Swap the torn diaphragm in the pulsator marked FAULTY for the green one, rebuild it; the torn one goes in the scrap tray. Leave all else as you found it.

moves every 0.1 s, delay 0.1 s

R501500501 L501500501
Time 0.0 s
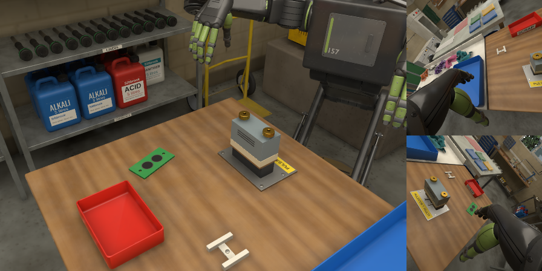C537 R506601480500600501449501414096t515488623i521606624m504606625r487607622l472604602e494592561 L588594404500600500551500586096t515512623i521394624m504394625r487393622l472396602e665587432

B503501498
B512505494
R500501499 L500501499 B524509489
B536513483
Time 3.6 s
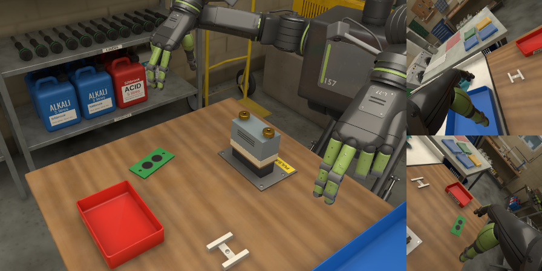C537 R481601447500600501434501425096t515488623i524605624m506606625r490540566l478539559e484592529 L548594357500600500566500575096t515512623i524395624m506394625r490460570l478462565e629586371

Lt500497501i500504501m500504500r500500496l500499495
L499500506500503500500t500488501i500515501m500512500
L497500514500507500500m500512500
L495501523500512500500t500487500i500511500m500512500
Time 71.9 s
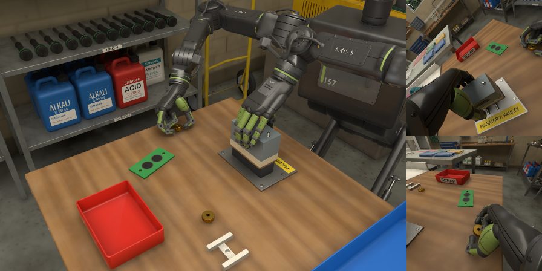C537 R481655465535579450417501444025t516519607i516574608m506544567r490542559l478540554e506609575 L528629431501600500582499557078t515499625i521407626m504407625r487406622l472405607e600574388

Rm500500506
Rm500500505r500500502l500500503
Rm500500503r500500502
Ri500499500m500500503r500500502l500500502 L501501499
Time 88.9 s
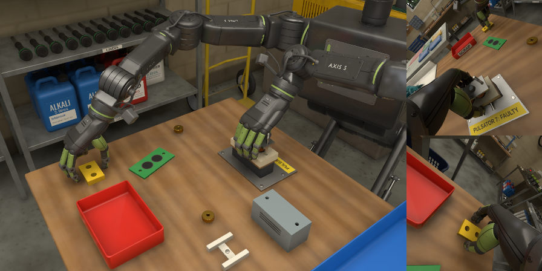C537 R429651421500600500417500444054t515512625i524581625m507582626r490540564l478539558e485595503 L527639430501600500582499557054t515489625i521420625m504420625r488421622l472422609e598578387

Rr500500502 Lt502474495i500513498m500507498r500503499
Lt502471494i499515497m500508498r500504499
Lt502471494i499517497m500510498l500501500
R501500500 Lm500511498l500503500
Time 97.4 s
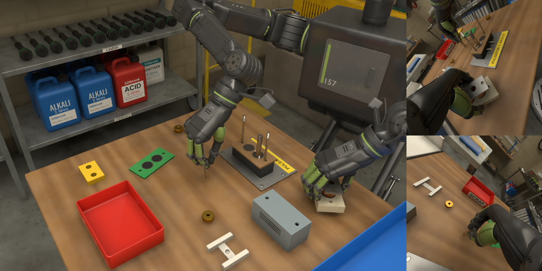C537 R499640415501600500417500444002t516536624i523553625m506555626r490543556l478542551e490578499 L565647403501600500600499491050t515487624i521422626m504421625r488421621l472426609e659600369

R501506501
R500504501
R500502501t497507498i500499500m500492496
hold
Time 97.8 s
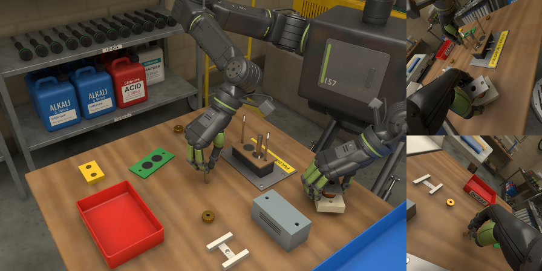C537 R499642415500600499417500444002t516536624i523552624m506554626r490543556l478542551e490578499 L565647403501600500600499491050t515487624i521422626m504421625r488421621l472426609e659600369

Rt497508497
Rt497510497
Rt497511497i499498499m500491496
hold
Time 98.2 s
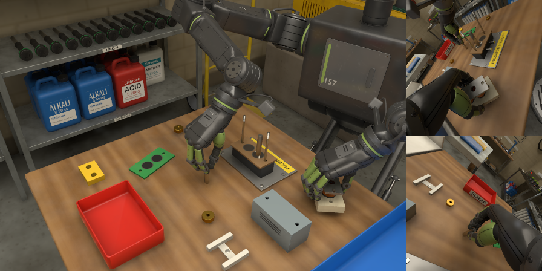C537 R499642415500600499417500444003t515536624i524553625m506555626r490543556l478542551e490578499 L565647403501600500600499491050t515487624i521422626m504421625r488421621l472426609e659600369

hold
Rt498509497m499493496
R500503501t499503499i500499500m499498499
Rt500499500i500501500m500501500
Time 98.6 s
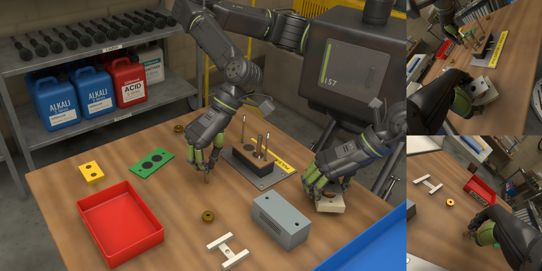C537 R499642415500600499417500444003t515536625i523552625m506555626r490543556l478542551e490578499 L565647403501600500600499491050t515487624i521422626m504421625r488421621l472426609e659600369

Rt500497500i500503500m500503500
Rt500495500i500506500m500505500
R501501500t500484499i502517500m500519499r500499502l500498503
Rt500487500i500517501m500516499r500498506l500499503
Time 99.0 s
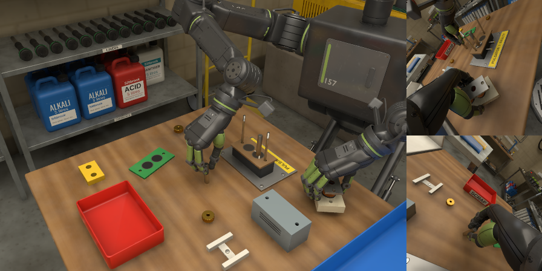C537 R499643415501600499417500444011t515531625i523557625m506559626r490543556l478542551e490578498 L565647403501600500600499491050t515487624i521422626m504421625r488421621l472426609e659600369

R500499501t500493500i500512501m500510499r500499505l500499504
R500498501r500499503
R500496501m500499500r500500502l501498504
R501490500r500500502
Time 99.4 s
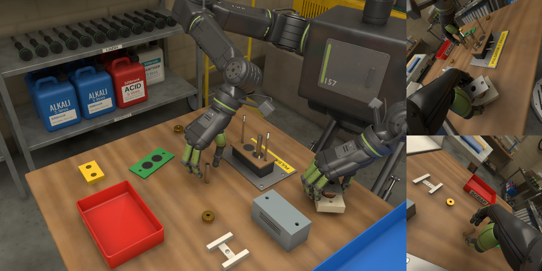C537 R499642415501600499417500444035t515522625i524571626m506572625r490541561l478540556e490578499 L565647403501600500600499491050t515487624i521422626m504421625r488421621l472426609e659600369

R501482501r500500502l501499503
R505472503r500500502
R511465505r500500502
R524466510
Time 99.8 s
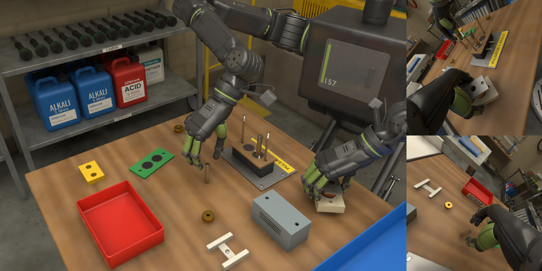C537 R500632415501600499417500445035t515522625i524572626m506572625r490541564l479539559e491573500 L565647403501600500600499491050t515487624i521422626m504421625r488421621l472426609e659600369

R537471515r500500502
R545479518
R547488519e513480495
R545498518
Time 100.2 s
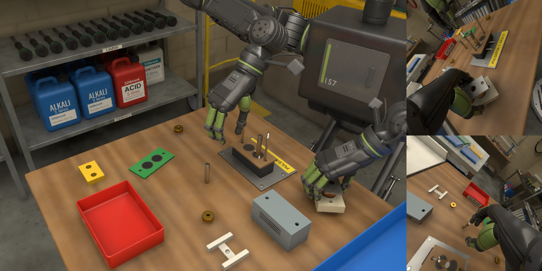C537 R516621422500600499417499444035t515522625i524572626m506572625r490541566l479539559e496564500 L565647403501600500600499491050t515487624i521422626m504421625r488421621l472426609e659600369

R539507516
R525517511
R512524505
R504523502
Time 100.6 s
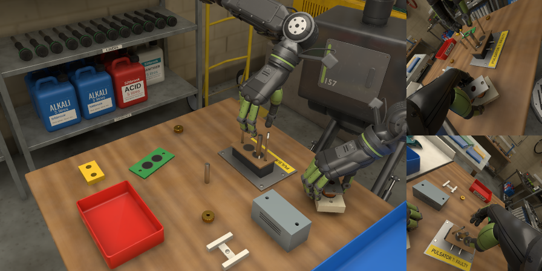C537 R530625427500600499417499444034t515522625i524572626m506572625r490541566l479539559e498563495 L565647403501600500600499491050t515487624i521422626m504421625r488421621l472426609e659600369

R501518501
R500510501
hold
hold
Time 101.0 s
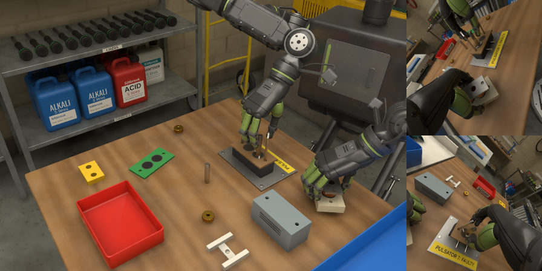C537 R531631427500600499417500444034t515522625i524572626m506572625r490541566l479539559e498565493 L565647403501600500600499491050t515487624i521422626m504421625r488421621l472426609e659600369

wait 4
R499501501
hold
hold
Lt503471494i500517497m500510498r500504500
hold
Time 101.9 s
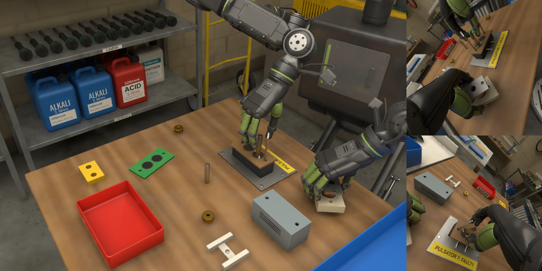C537 R530631427500600499417500444034t515522625i524572626m506572625r490541566l479539559e497565494 L565647403501600500600499491050t515487624i521422626m504421625r488421621l472426609e659600369

Rt500506500i500494500m500495500
hold
Rt500506500i500493500m500495500 Lt500470494
Rt500505500i500493500m500495500
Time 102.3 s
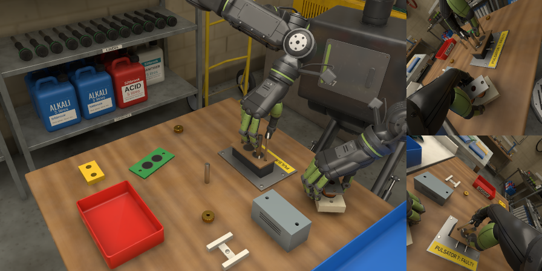C537 R530631427500600499417500444025t515527625i524566626m506567625r490541566l479539559e497565494 L565647403501600500600499491050t516487624i521422626m504422625r487422622l472426609e659600369

Rt500505500i500493500m500495500
Rt500505500i500493500m500495500
Rt499505500i500493500m500494500
Rt499505500i500493500m500494500
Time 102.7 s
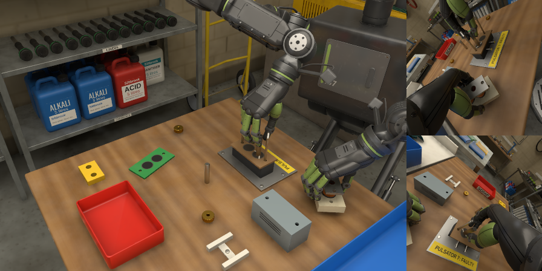C537 R530631427500600499417500444012t516532625i524558626m506562626r490541566l479539559e497565494 L565647403501600500600499491050t516487625i521422626m504422625r487422622l472426609e659600369

Rt500506500i500493500m500494500
Rt500506499m500494499
Rt500504499i499497499m500498499
Rt501508497i498496498m500497498r500500498l500500499
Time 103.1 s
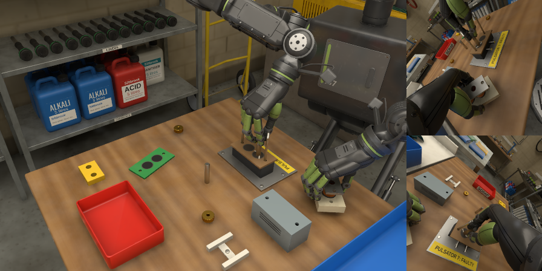C537 R530631427500600499417500444004t515536625i525552626m506557626r490541566l479539559e497565494 L565647403501600500600499491050t516487625i521422626m504422625r487421622l472426609e659600369

Rt501512496i498495498m499495497r500500497l500500497
Rt501513496i499494498l501500497 Lt499470493m500510497r501504500
R500500501i499493498m499493497r499500497
R500494501r499500497l501501498
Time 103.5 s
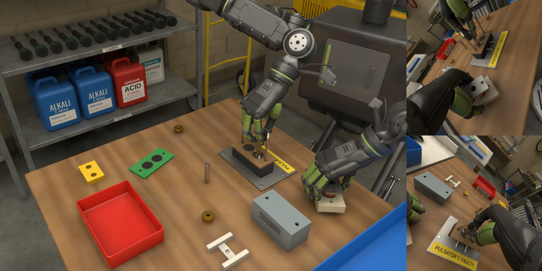C537 R530631427500600499417500444001t515538624i524551626m506557626r491541563l479539557e497565494 L565647403501600500600499491050t515487624i521422626m504421625r488421622l472426609e659600369

R498488500i498495498m500492496l500500498
R488486495i499497498r500500497l500500498
R477487489i499498499l500500498
R469494481
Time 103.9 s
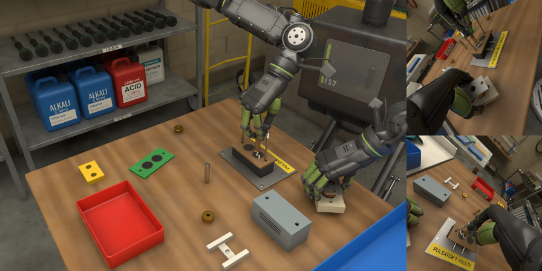C537 R527626426500600499417500444000t515538624i524549625m506557626r490540560l479539554e496565497 L565647403501600500600499491050t515487624i521422626m504421625r488421622l472426609e659600369

R467502473r500501497l500501498e497507497
R473509465
R483514460
R493520461
